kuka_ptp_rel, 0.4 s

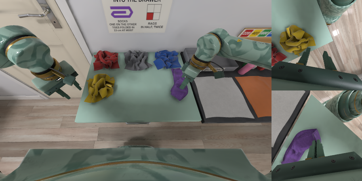R joints 90 54 -91 107 -115 100 -26, 436 -232 843, -23 15 -96, -70 66 27, 3. L joints 96 67 -89 135 -128 107 -96, 374 258 902, 0 -1 -100, -77 64 -1, 43. Torso joints 254. Base. Head 0 60. Camera 168 0 1271, 50 0 -87, 0 -100 0

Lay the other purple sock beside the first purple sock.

R: PTP_REL {A1 -0.38, A2 -4.36, A3 -2.19, A4 -16.11, A5 6.46, A6 3.62, A7 -19.80}
R: GRIP(0.0)
